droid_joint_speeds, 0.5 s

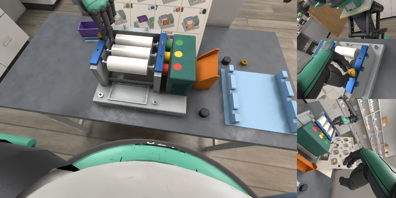R joints 91 87 -71 110 132 -57 -74, 473 -275 1122, 46 20 -86, 10 96 27, 33, tips 15 23 125, 23 71 125, 6 71 125, -10 40 66, -22 39 60. L joints 84 52 -71 85 120 -101 -92, 453 214 1007, 0 -2 -100, 64 77 -1, 8, tips 9 -38 123, 23 -61 126, 7 -61 125, -10 -40 65, -21 -39 59. Torso joints 267. Base. Head 9 60. Camera 106 6 1298, 41 8 -91, 15 -99 -2

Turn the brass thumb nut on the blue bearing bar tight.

[0.00, 0.01, 0.00, -0.01, 0.02, 0.00, -0.02, 0.65, 0.000, 0.000, 0.000, 0.000, 0.000, 0.000, 0.000, 0.000, 0.000, 0.000, 0.000, 0.000, 0.000, 0.000, 0.000, 0.02, -0.02, 0.03, 0.01, 0.01, 0.00, 0.02, 0.80, -0.010, -0.013, -0.002, 0.000, 0.000, 0.000, 0.000, 0.000, 0.000, 0.000, 0.000, 0.002, 0.000, 0.000, 0.000, 0.000, 0.000, 0.001, 0.002, 0.00, 0.00]
